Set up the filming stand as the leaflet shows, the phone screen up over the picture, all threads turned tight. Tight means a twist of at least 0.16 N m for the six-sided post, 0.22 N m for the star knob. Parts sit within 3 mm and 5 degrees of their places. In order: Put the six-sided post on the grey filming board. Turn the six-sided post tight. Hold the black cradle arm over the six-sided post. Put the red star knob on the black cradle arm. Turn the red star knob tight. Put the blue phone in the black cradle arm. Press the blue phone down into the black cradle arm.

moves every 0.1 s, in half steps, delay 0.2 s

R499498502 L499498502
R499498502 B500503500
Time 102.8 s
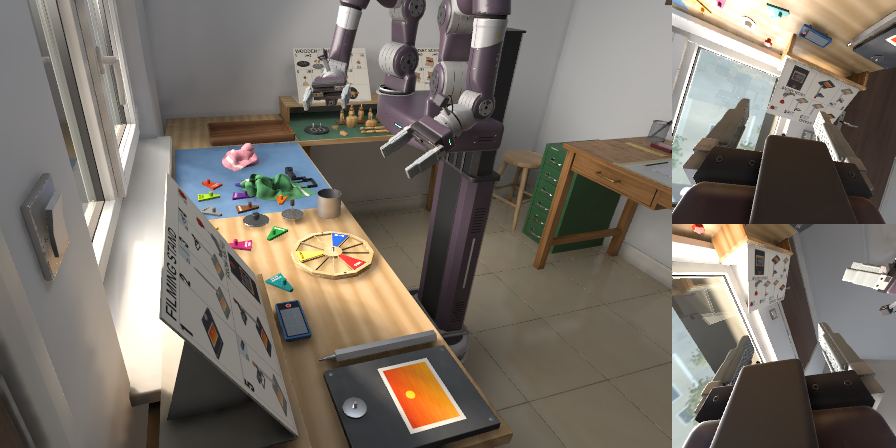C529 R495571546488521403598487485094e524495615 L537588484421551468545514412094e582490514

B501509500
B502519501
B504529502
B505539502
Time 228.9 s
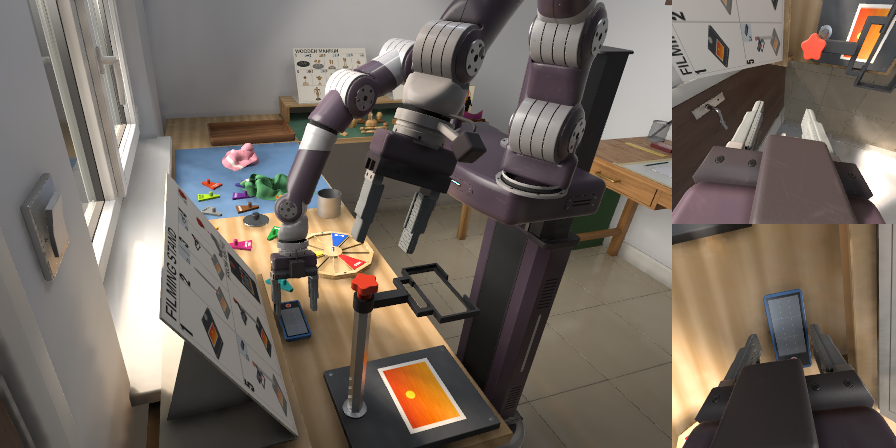C529 R483662438506594466405495470072e510551484 L518571365475594476594529516056e575480421

R501514496
R502506499
R502502501
hold
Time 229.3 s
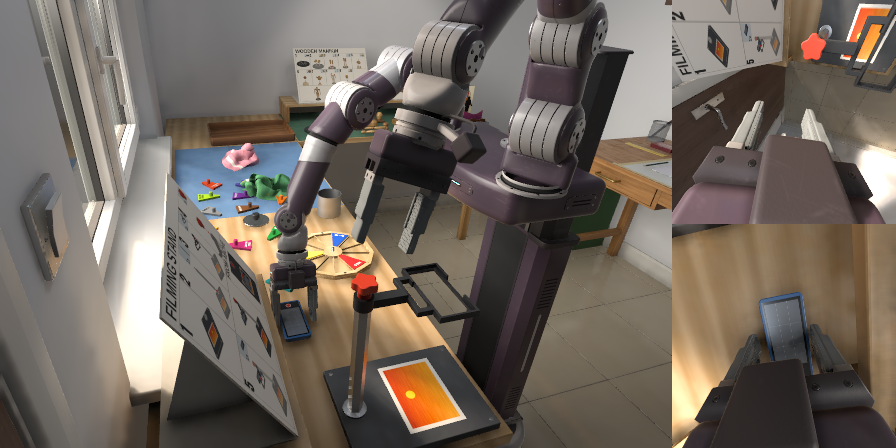C529 R483666437505594466405495470072e511556483 L518571365475594476594529516056e575480421

R501498502500500500460
R501498502500500500460
R501498502500500500460
R501498502500500500490
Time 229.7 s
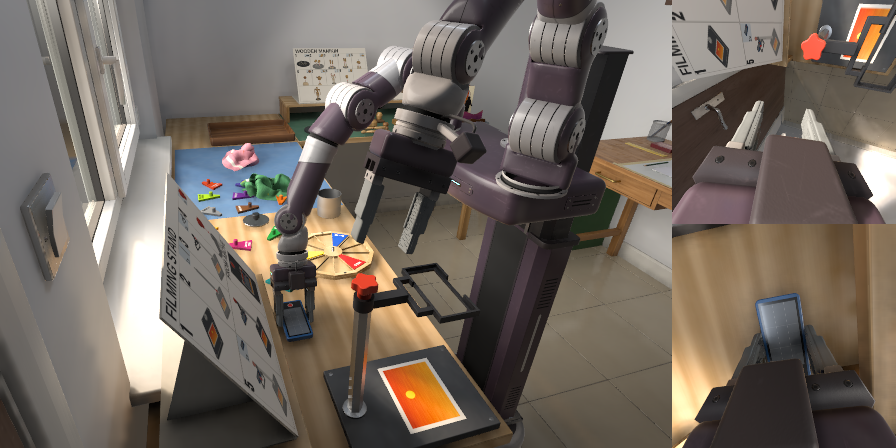C529 R483666437506594466405495470057e511556483 L518571365475594476594529516056e575480421

R501498502500500500490
R501498502500500500490
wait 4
R501492502
R503484503
R506472502
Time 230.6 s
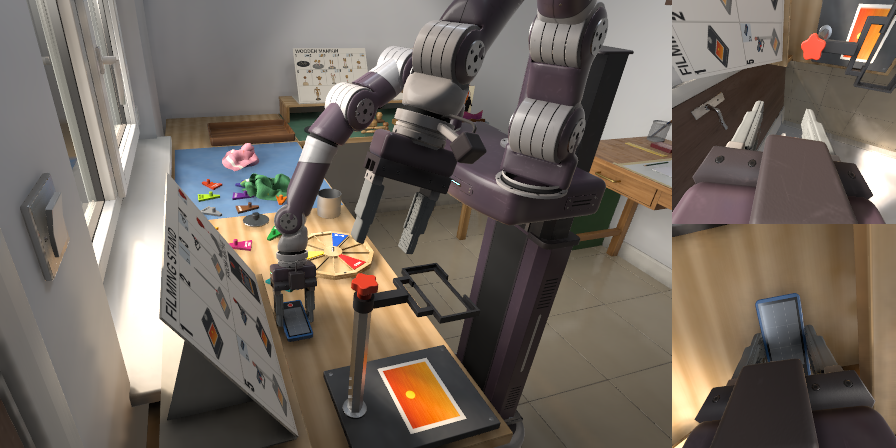C529 R483666437506594466405495470058e511555483 L518571365475594476594529516056e575480421

R510458503
R518436503
R527414500
R542396494
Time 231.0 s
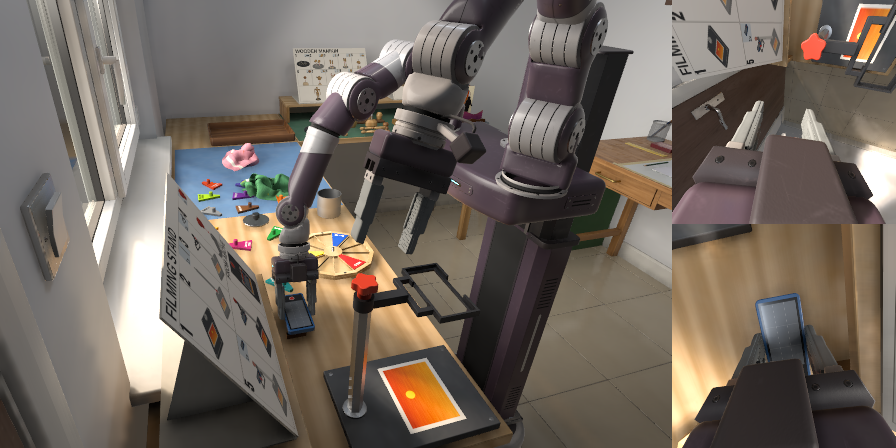C529 R484660437505594466405495470058e511550483 L518571365475594476594529516056e575480421

R555386489
R567386484
R575388480
R578394477501498498500
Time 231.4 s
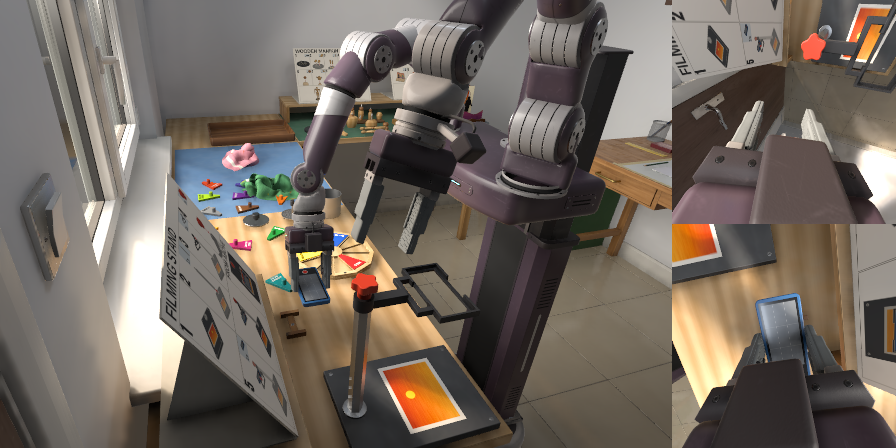C529 R493638435505594466405494470058e518530483 L518571365475594476594529516056e575480421

R581396474
R584398471
R587400467
R589404462
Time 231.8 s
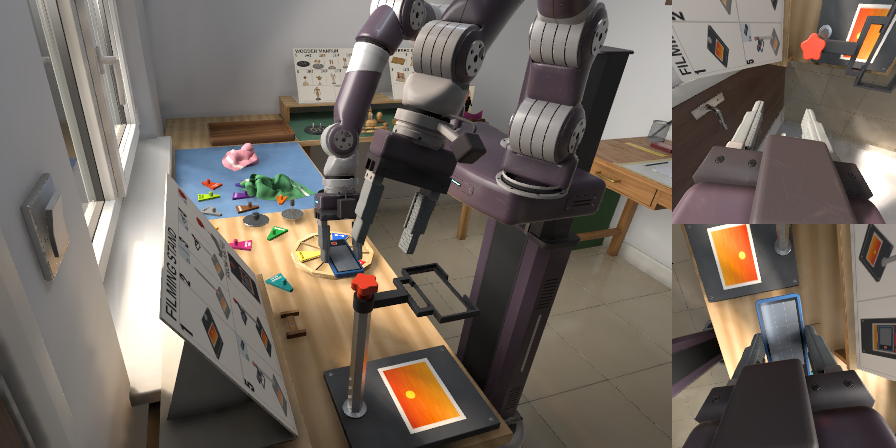C529 R512614429505594466405494470058e534506485 L518571365475594476594529516056e575481421

R590408458
R591414452501498498500
R591418446
R591432433
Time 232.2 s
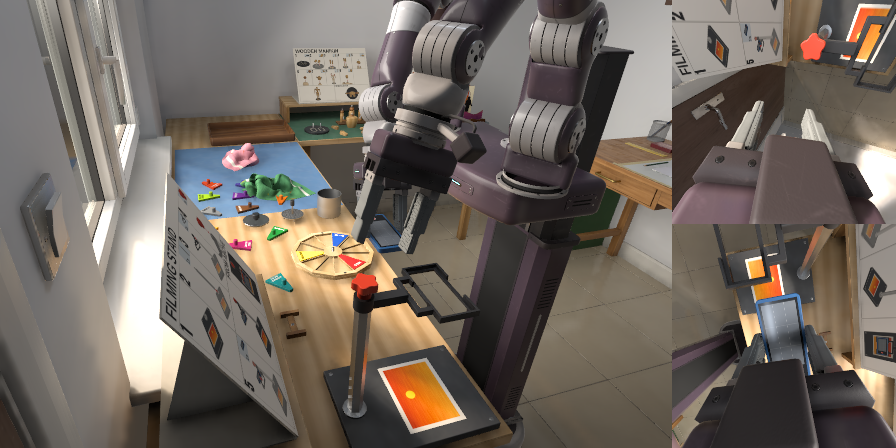C529 R530595421505594466405494469058e548494487 L518571365475594476594529516056e575481421

R584452421
R563488408
R539520403
R513550414498500499500
